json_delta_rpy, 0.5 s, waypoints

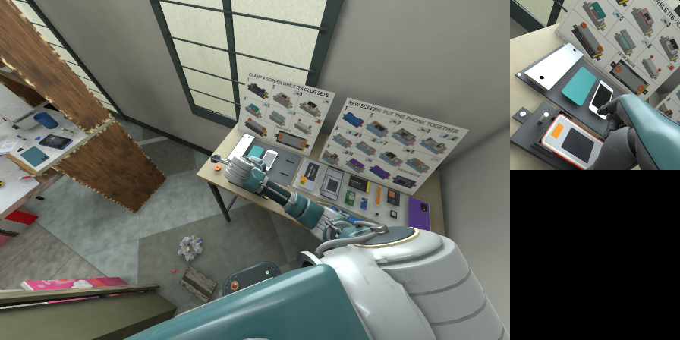R 477 -127 72, 0 0 -100, 72 -70 0, 71, tips 15 -12 123, 15 104 124, 6 43 74, -10 40 66, -22 39 59. Base. Head -18 57. Camera 119 -25 691, 51 -17 -84, -32 -95 0

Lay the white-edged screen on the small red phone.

{"arm": {"position": {"x": 12.3, "y": -16.7, "z": -0.3}, "rotation": {"roll": 0.0, "pitch": 0.2, "yaw": 15.5}, "grip": 0.46, "thumb": {"thumb_x": 0.2, "thumb_y": 20.9, "thumb_z": -6.4}, "index": {"index_x": 0.0, "index_y": -13.8, "index_z": 1.2}, "middle": {"middle_x": -0.1, "middle_y": -0.1, "middle_z": -0.5}, "ring": {"ring_x": 0.0, "ring_y": 0.0, "ring_z": 0.2}, "little": {"little_x": 1.0, "little_y": 0.1, "little_z": -0.6}}}
